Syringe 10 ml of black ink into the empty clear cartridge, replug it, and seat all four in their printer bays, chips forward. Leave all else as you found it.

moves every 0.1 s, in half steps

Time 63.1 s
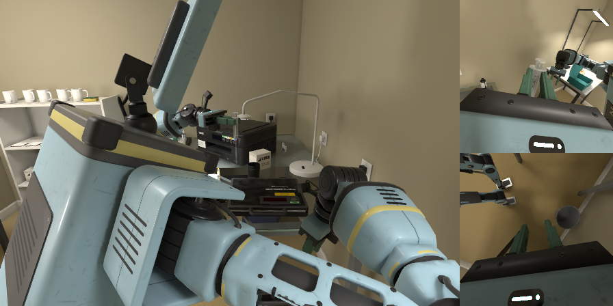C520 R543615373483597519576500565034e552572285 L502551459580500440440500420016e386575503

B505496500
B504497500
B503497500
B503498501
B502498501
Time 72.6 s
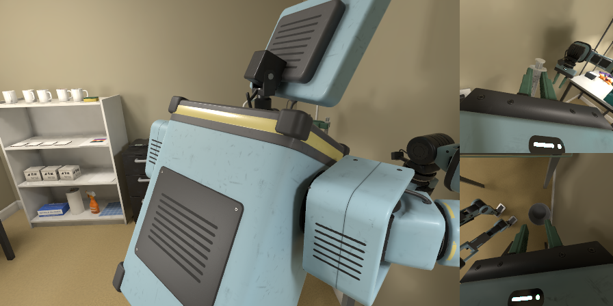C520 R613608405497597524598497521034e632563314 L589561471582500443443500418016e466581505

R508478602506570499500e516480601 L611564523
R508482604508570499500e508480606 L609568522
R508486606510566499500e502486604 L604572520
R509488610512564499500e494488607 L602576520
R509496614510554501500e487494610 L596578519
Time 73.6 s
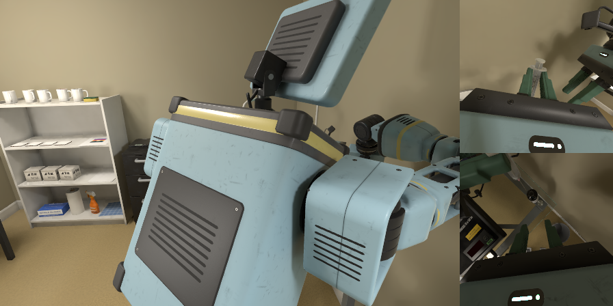C520 R617607459519594528584499446034e628560368 L629591478583500444444500417016e510595485

R502510520 L502500500
R501506506
R502502502
hold
hold
hold
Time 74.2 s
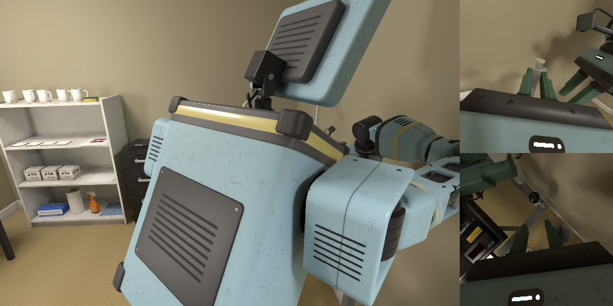C520 R617608461519594529585499447034e627561370 L629591478583500444444500417016e510595485

hold
R504500498500492500500 L504500498
R512500495500484500500 L510502495
R521500492500470500500 L511500493
R527500489500458500500 L509500493
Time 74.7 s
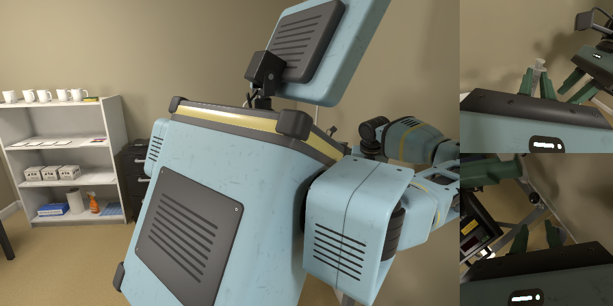C520 R620608460514594531592499461034e628562368 L631591477583500444444500417016e511594484

R529500489500454500500 L506500495
R527500489500456500500
R521500492500466500500e506502481 L502500500
R514500495500478500500e505498485
R508500497500488500500
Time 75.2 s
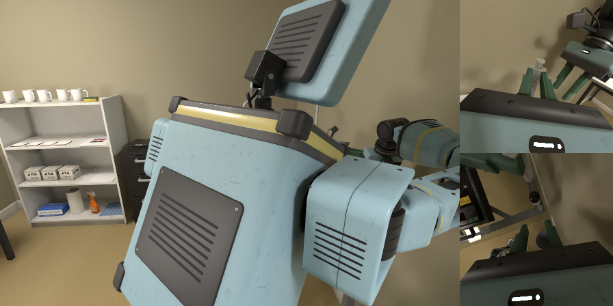C520 R626608458504594534600499491034e630563362 L632591476583500444444500417016e512594483

R502502498
hold
hold
hold
L498504496
L495508492500502500500
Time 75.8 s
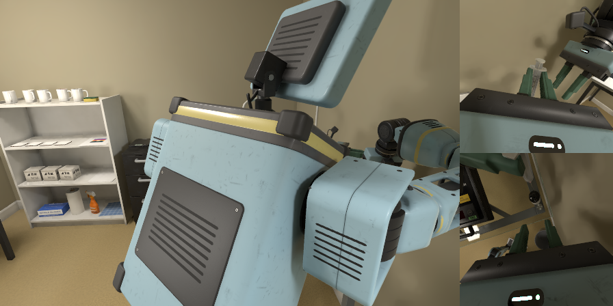C520 R626608458503594534600499492034e630563362 L631592476583500444444500417016e512594484

L493518493
L495524494
L498522498
L500516498
L500510500
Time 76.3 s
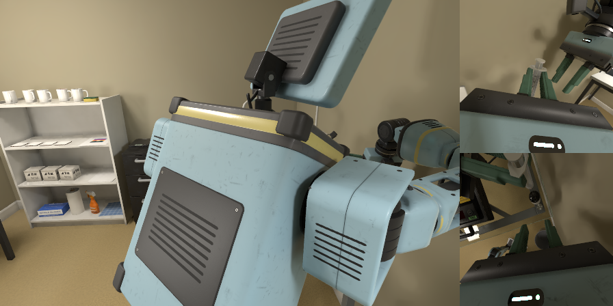C520 R626608458503594534600499492034e630563362 L631597475582500443443500418016e511597483

hold
hold
hold
R500500502 L500506500
R500500504 L500514500
R501498510 L500526500
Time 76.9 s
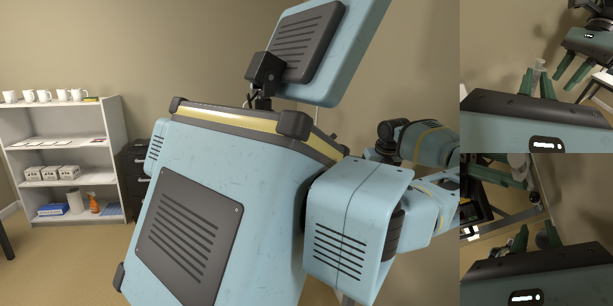C520 R626608458503594534600499492034e630563362 L631599475582500443443500418016e511598482

R501498514 L500536500
R504498516500500502500 L500542500
R504498518 L500544500
R502496518 L500544500
R502496520 L498542498500500502500
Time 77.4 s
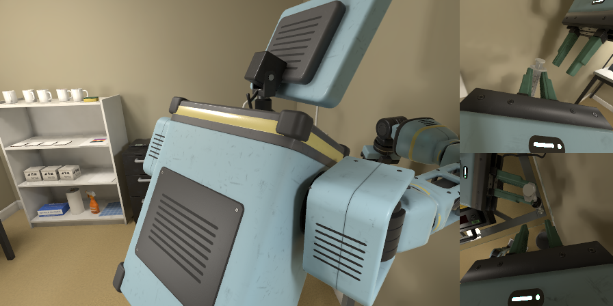C520 R626607463502594534600500492034e629563366 L631610475582500443443500418016e513602478

R503498528 L498530500
R503500536 L500516500
R502502546 L500508502
R503504550 L500504500
R502504546
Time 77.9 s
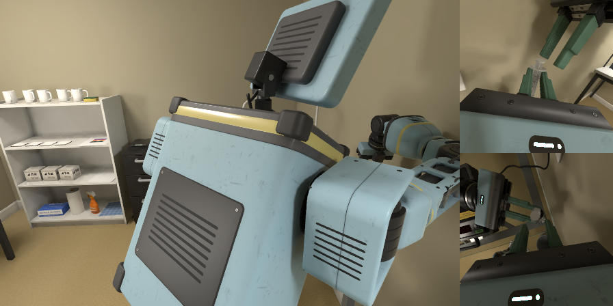C520 R627608473502594534600500492034e624564377 L630614475582500443443500418016e514603477

R503502536
R502502522
R501502512
hold
R500500502
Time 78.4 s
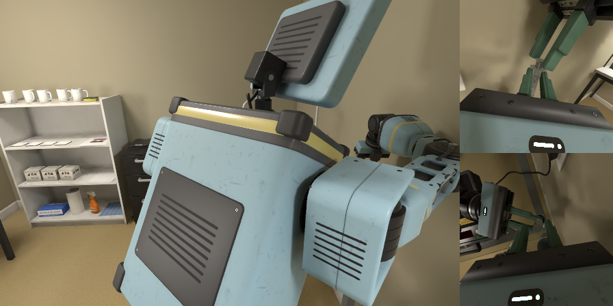C520 R628608478503594534600500492034e620564382 L630614475582500443443500418016e514603477

R500500502
hold
hold
hold
R502502498500498500492
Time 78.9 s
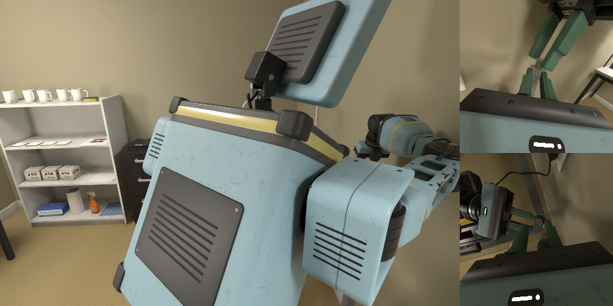C520 R628608478503594534600500492034e620564383 L630614475582500443443500418016e514603477

R502504496500498500466
hold
hold
hold
hold
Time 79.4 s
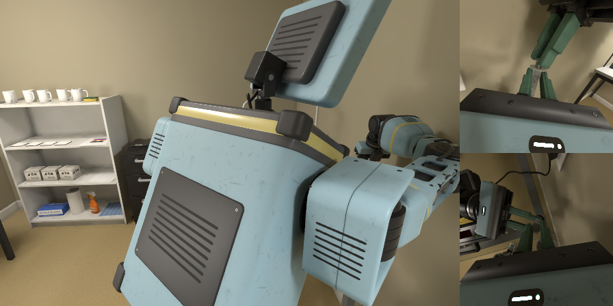C520 R628608478503594534600500493016e620564382 L630614475582500443443500418016e514603477

hold
R500496500
R500490500
R498484500
R498480500
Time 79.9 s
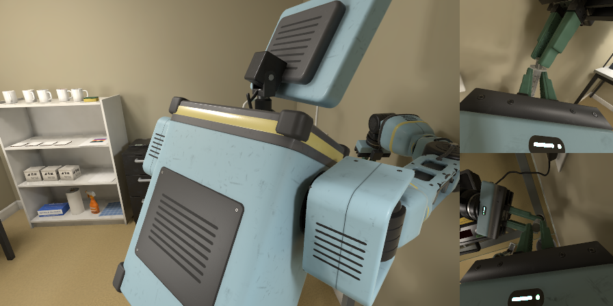C520 R628607478503594534600499493016e620564382 L630613475582500443443500418016e514603477

R498478500
R498474500e500482496
R498472500
R498470500
R498470502 L500514502
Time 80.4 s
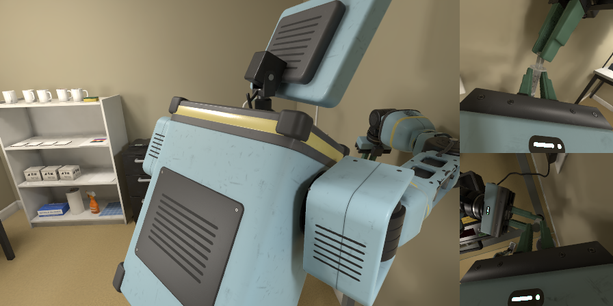C520 R628603478503594533600500493016e620561383 L630612475582499443443500418016e514603477

R498470502
R498462500
R498460500
R498462500
R498464500
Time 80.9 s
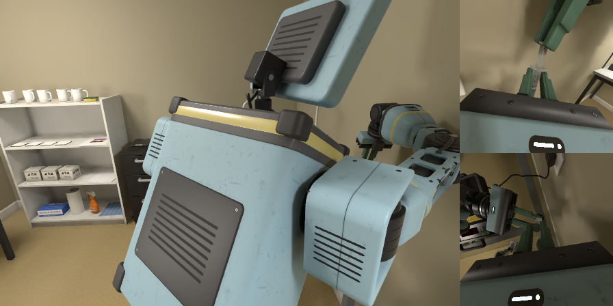C520 R628599478503594533600500493016e619559383 L631611475582498443443500418016e514602477

R498464502
R498464502
R498464502
R500468500
R500474500
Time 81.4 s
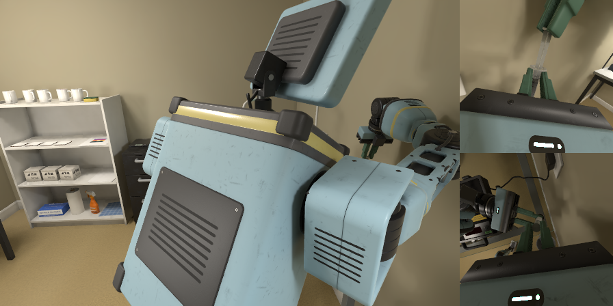C520 R628594478503594533600500493016e619557384 L631611475582498443443500418016e514602477

hold
hold
hold
hold
hold
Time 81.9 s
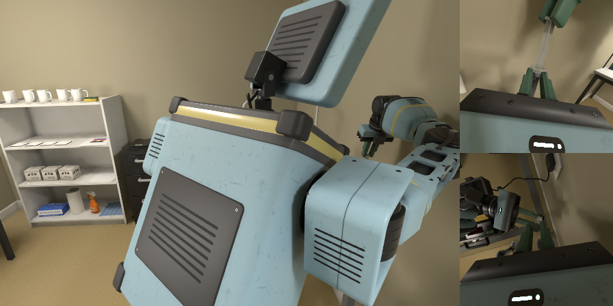C520 R628592478502594534600500493016e619556383 L630612475582499443443500418016e514603477

hold
hold
hold
R500506502500502500519
hold
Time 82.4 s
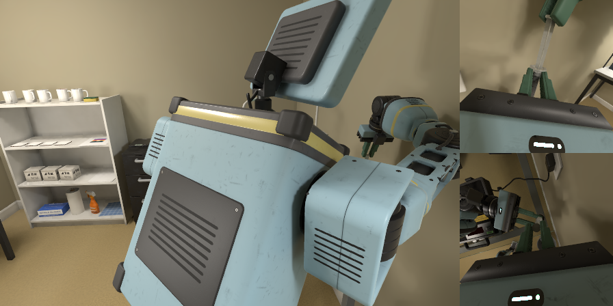C520 R628593478502594534600500492024e619556383 L630614475582500443443500418016e514603477

R500502500500500500500 L500506500502500502500
L500500500
R500502496
R499502488
R499500472 L500496500
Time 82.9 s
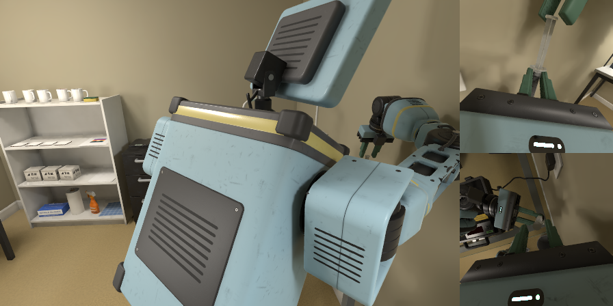C520 R628593476502594534600500493035e620556382 L630614475582500443443500418016e514603477

R497496452500498500500e531496449 L500488500
R492496436500490500492e536494438 L500476500
R485500429498476502500 L500460500
R481508428496462504483 L500446500
R475518430496448504500 L500440500
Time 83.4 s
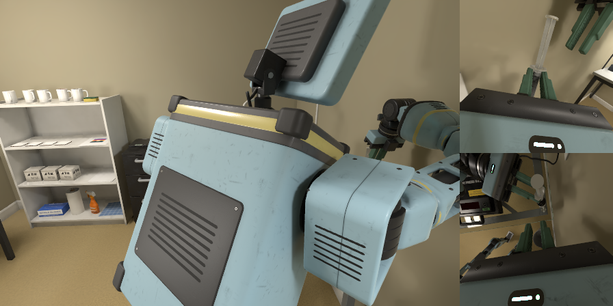C520 R624593459494594533599502513017e628557367 L630604475582500443443500418016e513600479

R470522435499438506492 L500434500
R466528435501436508500 L500434500
R466528437503436508491 L500444500
R466532439505436510500e512528459 L500460500
R464534439507436511500 L498474498
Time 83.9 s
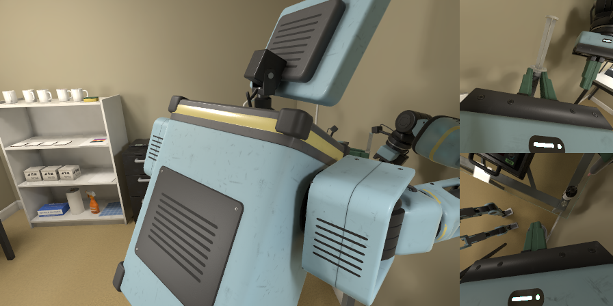C520 R615601442470592524574507567000e633565354 L630590475582501443443500418016e511594484

R464532441511438511500 L491484487498504500500
R464530441515440511500 L479484468500510498500
R466530443515444513500 L460482444500520500500e470502521
R471526451513450511500 L444478421500526500500e464502526
R479518466511464509500 L433478408500530500500e462506522
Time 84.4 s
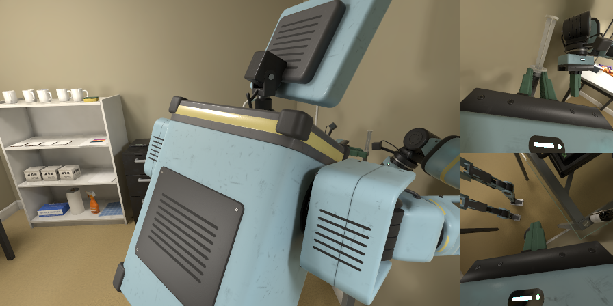C520 R606609428451586515532501595000e634575343 L620585461573501432432500427016e505595489

R488508481507480505500 L426484403500532500500e465510515
R495504490502492502500 L424490401498534500500e471512511
L426492401498534500500e479512508
L426494399500534500500e484512504
L426496401500534500500e488512501
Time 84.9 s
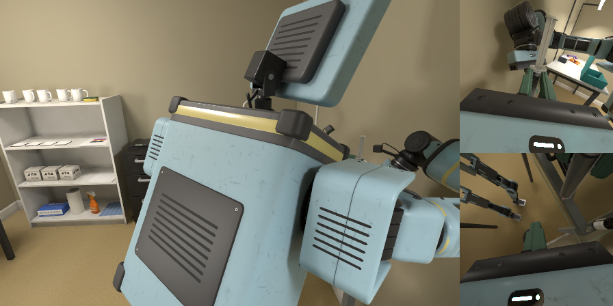C520 R605610426449585514526500597000e634576341 L600583435549501413413500451016e497598492

L429496408500532498500e492510499
L438500420500528500500
L454500442500520500500
L472500464500512500500
L489500485
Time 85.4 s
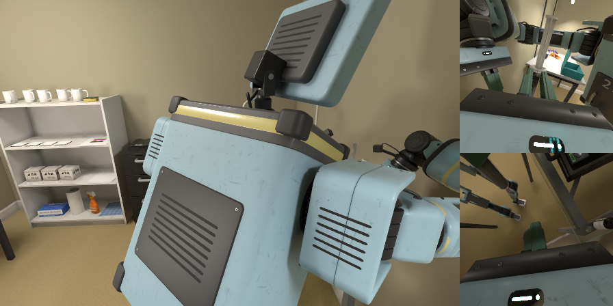C520 R605610426449585514526500597000e634576342 L587583419532501405405500468016e496600492

hold
hold
hold
B499500500
B495502502
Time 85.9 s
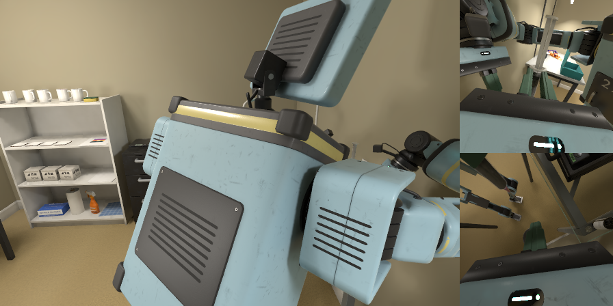C520 R605610426449585514526500597000e634576341 L587583419532501405405500468016e496600491

B488506505
B480510508
B472514511
B465517514
B458520516
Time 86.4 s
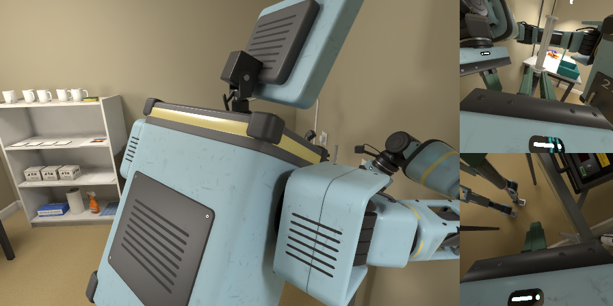C520 R588610425448585512522500598000e622576342 L571583417536501407407500464016e480600487

B452523519
B447525521
B444527523
B440528524
B437529525
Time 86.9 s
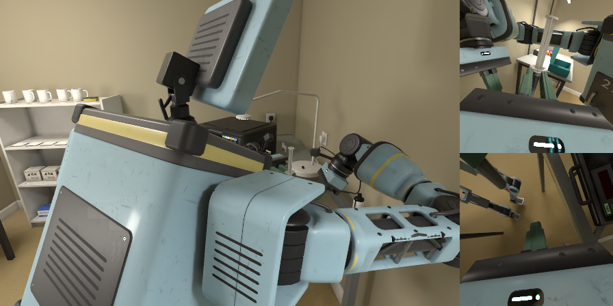C520 R552610421447585507514500599000e594576340 L535583412544500410410500456016e441600474

B436530525
B436530525
B436530525
B437529525
B440528524
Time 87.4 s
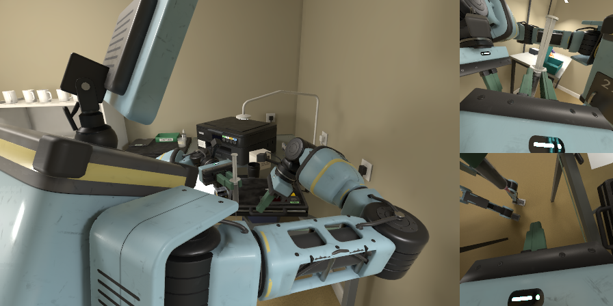C520 R512610411447585502505500600000e561576336 L496583401552500414414500448016e396600454

R500500500 B443527523
B448525521
B453523518
B459520516
B466516514
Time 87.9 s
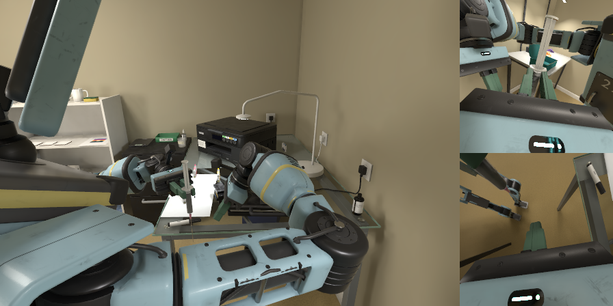C520 R481609402447585499498500600000e535576330 L466582390558501418418500442016e361600435

B473513511
B480510508
B487506505
B495503502
hold
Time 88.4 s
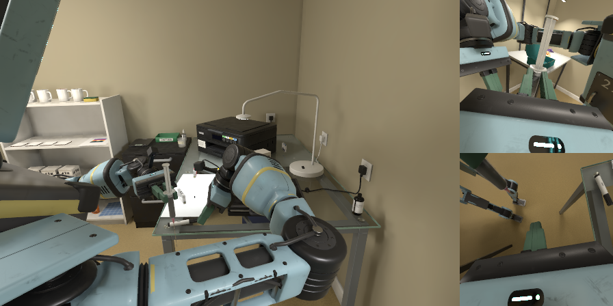C520 R473609399447585498495500600000e526576327 L458582387560501420420500440016e349600428

B501502499
B501504498
B502506496
B503507495
B503509494
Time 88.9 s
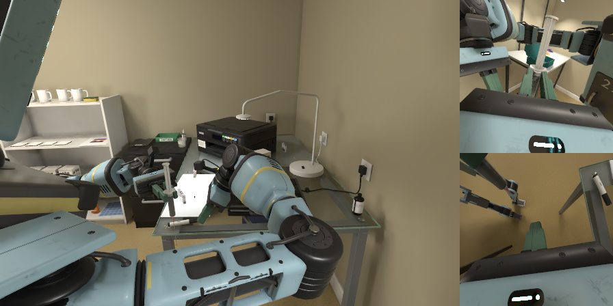C520 R472610400447585498497500600000e525576328 L457583388559501419419500441016e349600431

B503510494
B504512493
B505513492
B506515490
B506516490
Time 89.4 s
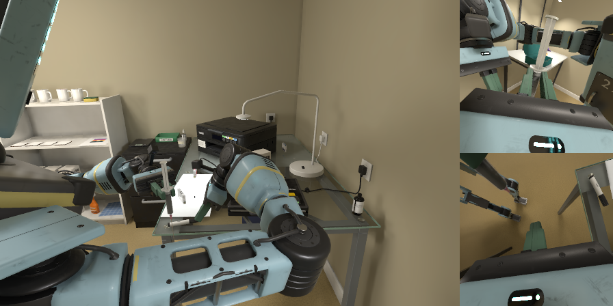C520 R470610403447585500500500600000e521576329 L455583392556501417417500444016e348600437

B507517489
B507518488
B508520487
B509522486
B509524485
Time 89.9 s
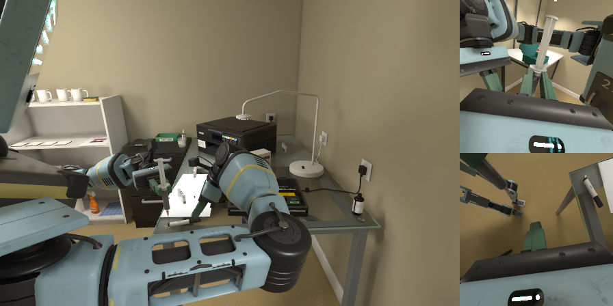C520 R467610407447585503505500600000e514576331 L451583397552501415415500448016e347600447

B509524484
B510525484
B511527483
L500500502 B511528482
B511529481
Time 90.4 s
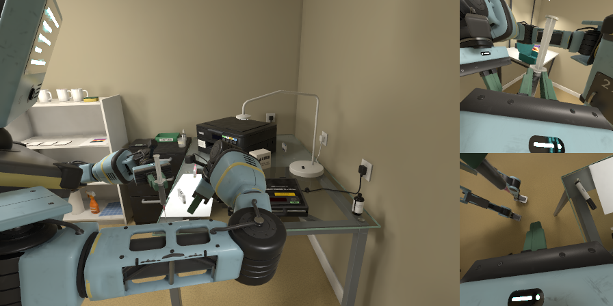C520 R463610414447585506511500599000e505576334 L446583404546501411411500454016e346600460

B512530481
B513531480
B513532479
B513534478
B513534478
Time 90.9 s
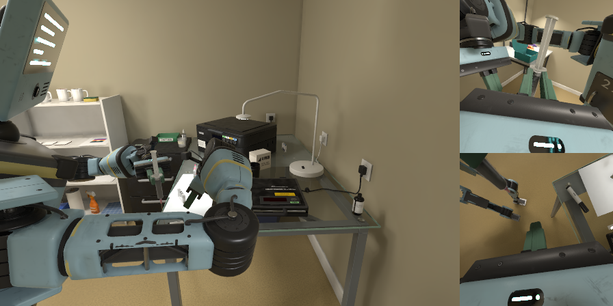C520 R458610421448585510519500598000e495576339 L441583413539501408408500461016e345600477

B514535478
B515536477
B515537476
B515537476
B515538476
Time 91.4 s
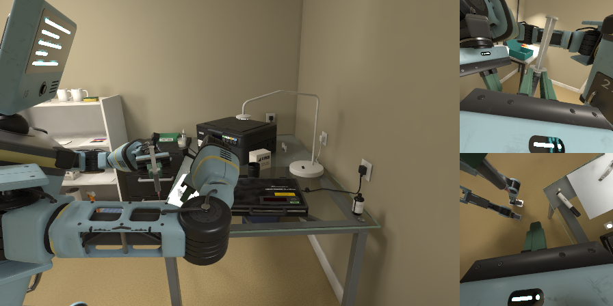C520 R454610431449585515527500596000e484576345 L437583424531501405405500469016e346600496

B515539475
B516539474
B516540474
B516540475
B516540474
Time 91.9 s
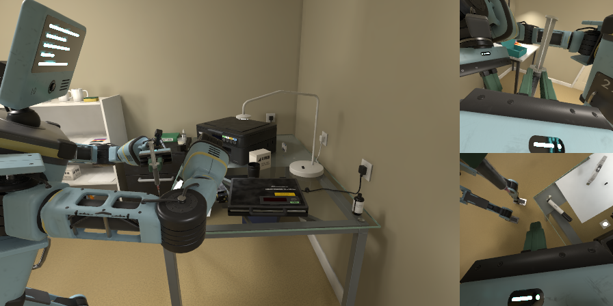C520 R451610441451585519536500593000e472576353 L432583436522501402402500478016e350600516

B517540474
B517541474
B516541474
B516542473
B517542473
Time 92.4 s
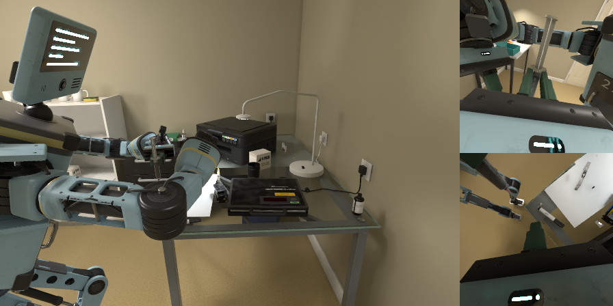C520 R448610451453585524544500590000e460576363 L430583448513501401401500487016e355600537

B517541473
B517541473
B517541473
B516541474
B516541474
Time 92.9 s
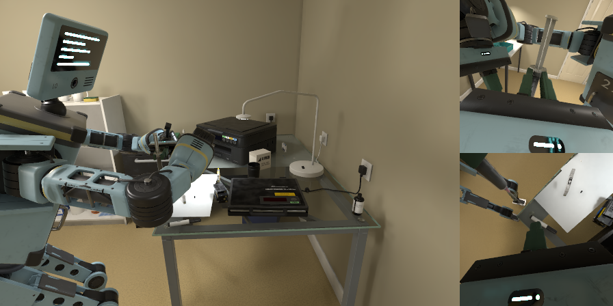C520 R447610464455585529554500584000e450576373 L428583463502501400400500498016e362600557

B516541474
B516540474
B516540474
B516539474
B516539475
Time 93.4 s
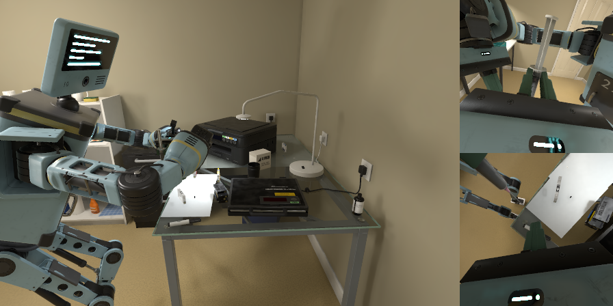C520 R447610475459585533562500578000e441576385 L428583475492501400400500508016e372600576

B516538476
B515538476
B515537476
B514536477
B514535477
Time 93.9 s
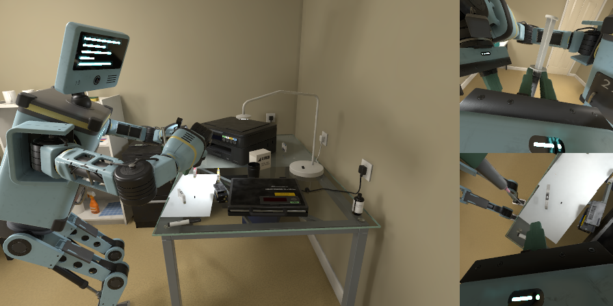C520 R447610485462585536569500573000e434576396 L428583488484501401401500516016e382600593

B514535478
B514534478
B513533479
B512532479
B512530481
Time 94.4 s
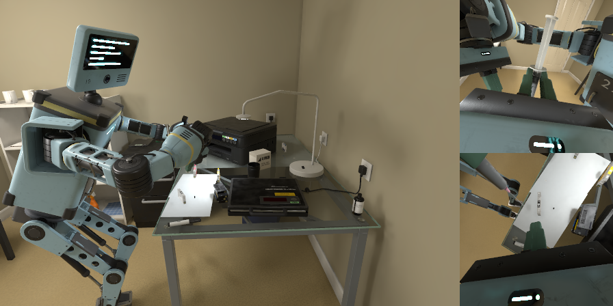C520 R449610494465585539574500567000e428576407 L430583498476501403403500524016e392600607

B512529481
B511528482
B511528482
B510527483
B510525484
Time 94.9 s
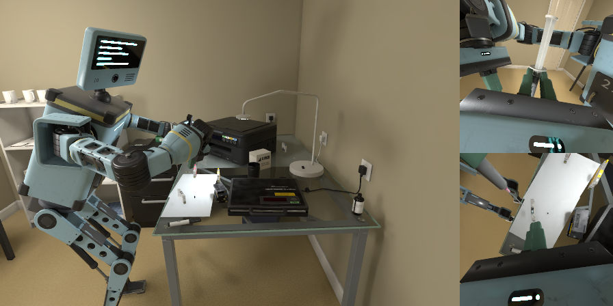C520 R450610502467585542579500562000e424576416 L432583507469501405405500531016e402600618

B509524485
B509522486
B508521486
B508520487
B507518488
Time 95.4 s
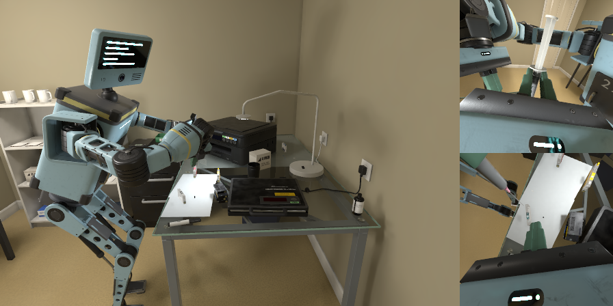C520 R452610508470585543582500558000e421576423 L434583514464501407407500536016e410600626

B507516489
B506515490
B505514491
B505513492
B504511493
